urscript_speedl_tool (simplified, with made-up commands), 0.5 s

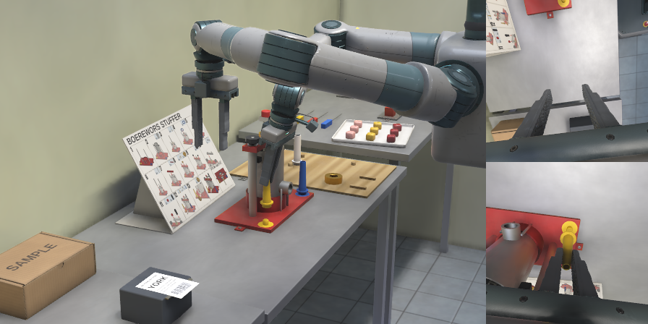R 61 745 2045, -22 97 12, -48 1 -88, 16. L -80 571 1824, 0 100 0, 89 0 -46, 57. Camera 884, 0 32 95, 100 0 0

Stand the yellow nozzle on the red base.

right: speedl(in_tool([0.005, 0.001, 0.023, 0.00, 0.00, -0.01]), a=5)
right: rq_move(255)
left: speedl(in_tool([0.001, 0.000, 0.000, 0.00, 0.00, 0.00]), a=5)
left: rq_move(142)
